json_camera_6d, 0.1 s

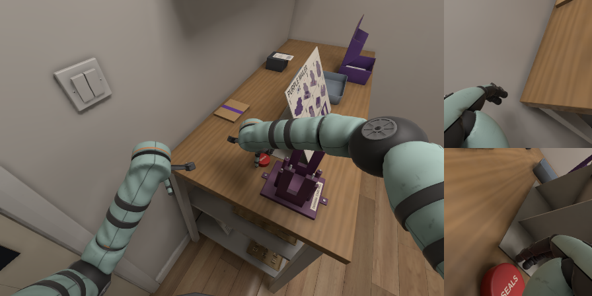R 150 34 702, 8 73 68, 63 -56 53, 72, tips 13 -3 104, 18 82 106, 3 82 105. L -171 86 586, 1 70 72, 41 65 -64, 81, tips 12 31 89, 18 -110 90, 3 -111 90. Base. Head 9 40. Camera 1394, -1 -69 -72
{"right": {"position": [0.150, 0.034, 0.702], "rotation": [-0.769, -0.386, 0.509, 0.633, -0.565, 0.529], "gripper": 0.072, "thumb": [0.013, -0.003, 0.104], "index": [0.018, 0.082, 0.106], "middle": [0.003, 0.082, 0.105]}, "left": {"position": [-0.171, 0.086, 0.586], "rotation": [0.911, -0.302, 0.280, 0.412, 0.652, -0.636], "gripper": 0.081, "thumb": [0.012, 0.031, 0.089], "index": [0.018, -0.110, 0.090], "middle": [0.003, -0.111, 0.090]}, "base": [0.000, 0.000, 0.000], "head": [0.150, 0.701]}

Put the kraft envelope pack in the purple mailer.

{"right": {"position": [0.149, 0.038, 0.706], "rotation": [-0.770, -0.387, 0.508, 0.633, -0.565, 0.529], "gripper": 0.072, "thumb": [0.012, -0.003, 0.104], "index": [0.018, 0.082, 0.106], "middle": [0.003, 0.082, 0.105]}, "left": {"position": [-0.171, 0.086, 0.586], "rotation": [0.911, -0.303, 0.280, 0.412, 0.652, -0.636], "gripper": 0.081, "thumb": [0.012, 0.031, 0.088], "index": [0.018, -0.111, 0.090], "middle": [0.003, -0.111, 0.090]}, "base": [0.000, 0.000, 0.000], "head": [0.150, 0.701]}
